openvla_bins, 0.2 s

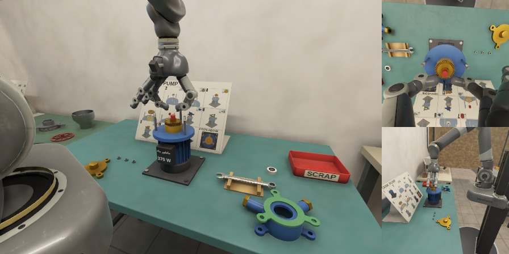R -60 -56 588, 2 93 36, -93 -12 36, 24, tips 0 -25 158, 30 124 157, 0 22 160, -30 125 157. Camera 371, -2 -93 -36

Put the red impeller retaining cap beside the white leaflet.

128 129 129 128 128 128 40 128 128 128 128 128 128 128 128 128 128 127 128
